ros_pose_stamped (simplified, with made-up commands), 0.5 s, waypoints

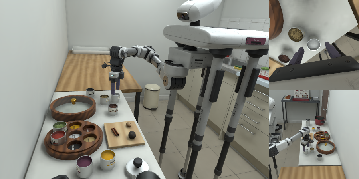R 543 -142 75, 0 0 -100, -58 -81 -1, 74. Base. Camera 827 805 485, -37 -85 -38, -93 37 7
pose: {position: {x: 0.5431, y: -0.1420, z: 0.0753}, orientation: {x: -0.953, y: 0.304, z: -0.002, w: 0.002}}
gripper: {position: 0.0739}
base: {forward: 0.0000, left: 0.0000, turn_left: 0.000}

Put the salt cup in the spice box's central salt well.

pose: {position: {x: 0.5438, y: -0.1390, z: 0.0421}, orientation: {x: -0.953, y: 0.304, z: -0.002, w: 0.002}}
gripper: {position: 0.0639}
base: {forward: -0.0002, left: -0.0002, turn_left: 0.000}
